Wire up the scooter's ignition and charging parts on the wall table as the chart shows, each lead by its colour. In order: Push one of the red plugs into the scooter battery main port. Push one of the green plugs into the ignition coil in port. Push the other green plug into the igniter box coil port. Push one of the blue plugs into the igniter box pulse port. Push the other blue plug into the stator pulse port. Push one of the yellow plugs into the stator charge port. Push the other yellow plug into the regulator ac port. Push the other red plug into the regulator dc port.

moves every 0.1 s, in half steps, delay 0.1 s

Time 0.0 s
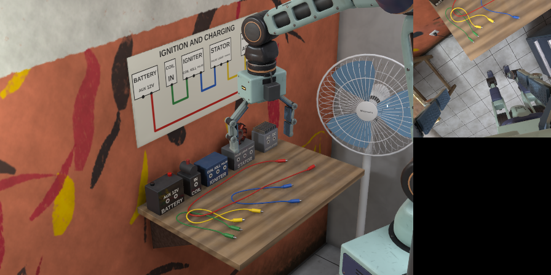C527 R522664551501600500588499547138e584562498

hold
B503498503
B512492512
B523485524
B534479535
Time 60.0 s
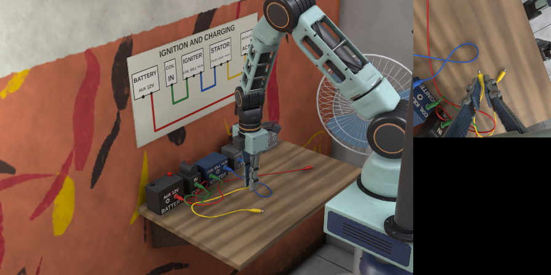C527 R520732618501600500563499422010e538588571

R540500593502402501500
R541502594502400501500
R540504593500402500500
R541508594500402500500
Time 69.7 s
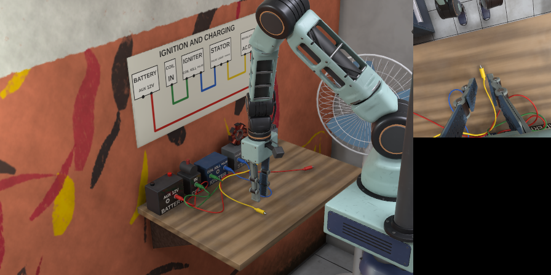C527 R524732603501600500434500425026e533587557

R497524500
R497538500
R497546500500502500500
R500544500
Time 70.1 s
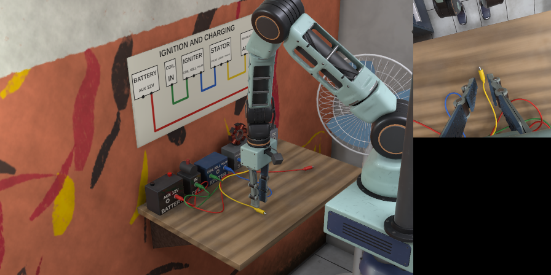C527 R524738603501600499434500425026e531591560

R500530500
R500516500500500500474
R500508500
hold
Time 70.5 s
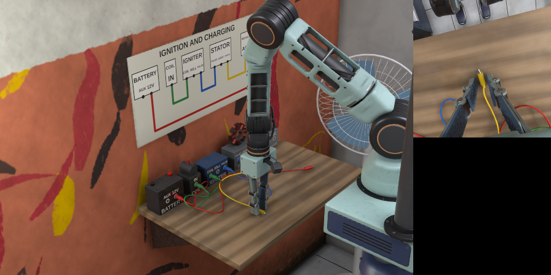C527 R524744603501600499434500425019e528595564

hold
hold
hold
R500494500
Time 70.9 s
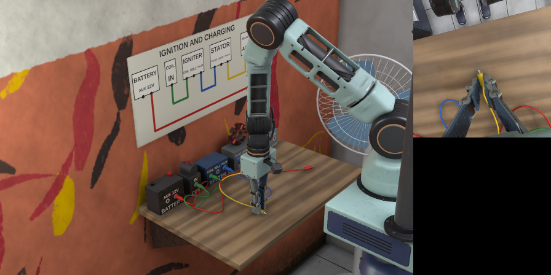C527 R524745603501600499434500425010e528595565

R500486500
R500470500500498500500
R500454503500494500500
R506448512500484500500
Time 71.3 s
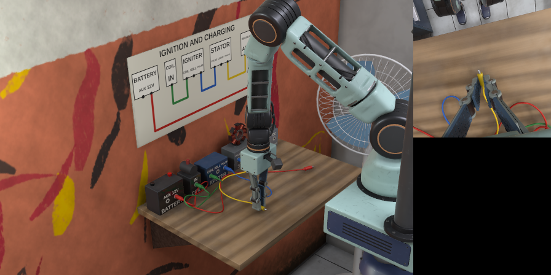C527 R524740603501600500435500424010e530593563

R510454523500472500500
R514472538500454500500
R520488553500440500500
R524498561500432500500
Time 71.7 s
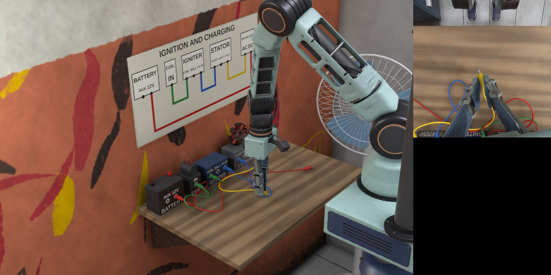C527 R526732609501600500458500409010e535587562

R523500565500428500500
R525500567500426500500
R526500568502426501500
R526500568502428501500
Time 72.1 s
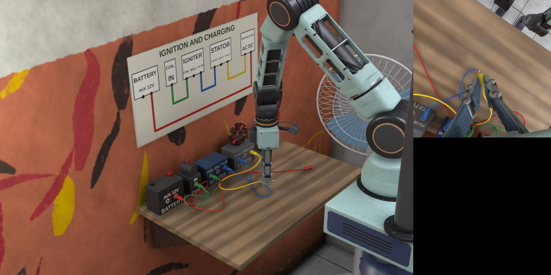C527 R532732623501600499511499401010e541588574

R526500568502426501500
R525500567503426500500
R526500565501426498500
R526500565500428500500
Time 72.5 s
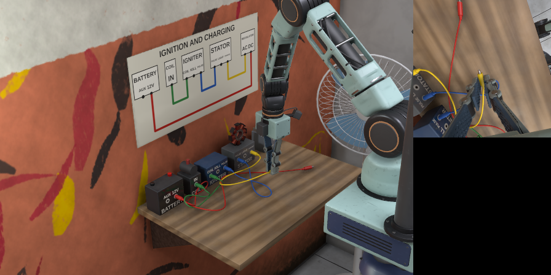C527 R537732638500600500562500422010e549590586

R526500568500428500500
R525500567502426501500
R525500567502426501500
R529500567500426500500
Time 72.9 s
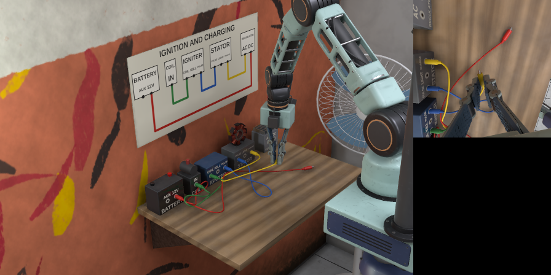C527 R542732653499600500594500467010e557594596

R531500569501426498500
R534504571501424498500
R537508571502426497500
R538514572504428498500
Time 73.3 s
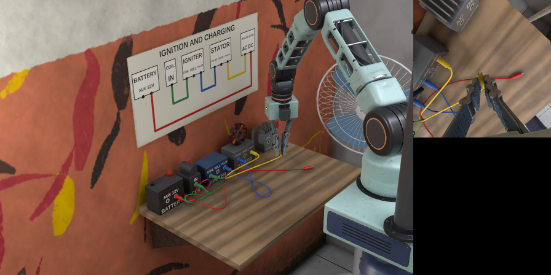C527 R546732667499600498597502522010e566601606

R540516570504430498500
R529518555501440498500
R517518538501454498500
R509512522503470500500
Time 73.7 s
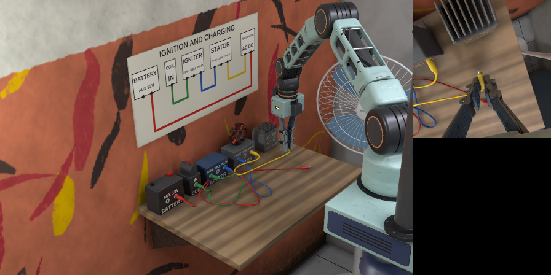C527 R553736680500600499577501564010e574610614

R504504511503486500500
hold
R500500500500498500500
hold
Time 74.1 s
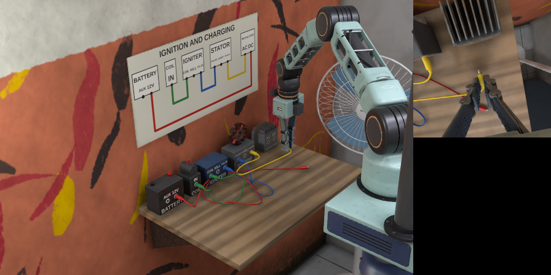C527 R554737682500600500570500572010e576613616

hold
R496500505
R491502508
R481502518
